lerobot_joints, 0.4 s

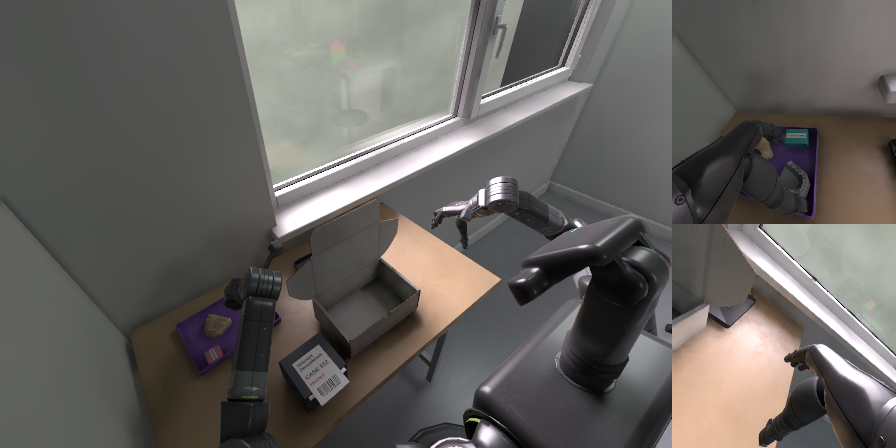R joints 69 57 -34 125 -118 101 -132, 470 -267 131, 0 0 -100, 100 0 0, 96, tips 15 -12 123, 21 106 124, 4 106 125, -13 107 122, -28 104 102. L joints 76 48 -49 94 44 -86 76, 638 303 97, 20 -26 -94, -80 -60 0, 86, tips 15 4 124, 23 -97 125, 7 -97 125, -10 -40 66, -22 -39 60. Torso joints 186. Base. Camera 69 389 774, 65 -41 -64, -57 -82 -5
{"right_j1.pos": 69.5, "right_j2.pos": 57.4, "right_j3.pos": -34.1, "right_j4.pos": 125.1, "right_j5.pos": -118.3, "right_j6.pos": 101.4, "right_j7.pos": -131.7, "right_grip.pos": 100, "right_thumb_x.pos": 14.9, "right_thumb_y.pos": -12.0, "right_thumb_z.pos": 123.1, "right_index_x.pos": 21.1, "right_index_y.pos": 105.6, "right_index_z.pos": 124.2, "right_middle_x.pos": 3.9, "right_middle_y.pos": 106.3, "right_middle_z.pos": 125.3, "right_ring_x.pos": -12.6, "right_ring_y.pos": 106.7, "right_ring_z.pos": 121.6, "right_little_x.pos": -28.2, "right_little_y.pos": 104.3, "right_little_z.pos": 102.2, "left_j1.pos": 76.3, "left_j2.pos": 48.2, "left_j3.pos": -49.2, "left_j4.pos": 94.3, "left_j5.pos": 44.4, "left_j6.pos": -85.6, "left_j7.pos": 75.8, "left_grip.pos": 90, "left_thumb_x.pos": 15.1, "left_thumb_y.pos": 3.9, "left_thumb_z.pos": 124.5, "left_index_x.pos": 23.3, "left_index_y.pos": -97.2, "left_index_z.pos": 125.0, "left_middle_x.pos": 6.6, "left_middle_y.pos": -97.5, "left_middle_z.pos": 125.5, "left_ring_x.pos": -9.5, "left_ring_y.pos": -40.2, "left_ring_z.pos": 65.8, "left_little_x.pos": -21.6, "left_little_y.pos": -38.9, "left_little_z.pos": 59.6, "t1.pos": 185.8, "forward.pos": 0.0, "left.pos": 0.0, "turn_left.pos": 0.0}

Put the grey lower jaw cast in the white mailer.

{"right_j1.pos": 69.5, "right_j2.pos": 57.3, "right_j3.pos": -34.2, "right_j4.pos": 125.0, "right_j5.pos": -118.4, "right_j6.pos": 101.5, "right_j7.pos": -131.7, "right_grip.pos": 100, "right_thumb_x.pos": 14.9, "right_thumb_y.pos": -12.0, "right_thumb_z.pos": 123.1, "right_index_x.pos": 21.1, "right_index_y.pos": 105.6, "right_index_z.pos": 124.3, "right_middle_x.pos": 3.9, "right_middle_y.pos": 106.3, "right_middle_z.pos": 125.3, "right_ring_x.pos": -12.6, "right_ring_y.pos": 106.7, "right_ring_z.pos": 121.6, "right_little_x.pos": -28.2, "right_little_y.pos": 104.3, "right_little_z.pos": 102.2, "left_j1.pos": 71.5, "left_j2.pos": 58.6, "left_j3.pos": -45.8, "left_j4.pos": 104.0, "left_j5.pos": 47.8, "left_j6.pos": -86.6, "left_j7.pos": 79.2, "left_grip.pos": 91, "left_thumb_x.pos": 15.1, "left_thumb_y.pos": 4.1, "left_thumb_z.pos": 124.4, "left_index_x.pos": 23.3, "left_index_y.pos": -97.9, "left_index_z.pos": 125.1, "left_middle_x.pos": 6.6, "left_middle_y.pos": -97.7, "left_middle_z.pos": 125.5, "left_ring_x.pos": -9.5, "left_ring_y.pos": -40.2, "left_ring_z.pos": 65.8, "left_little_x.pos": -21.4, "left_little_y.pos": -38.9, "left_little_z.pos": 59.7, "t1.pos": 185.8, "forward.pos": 24.6, "left.pos": -4.3, "turn_left.pos": -3.3}
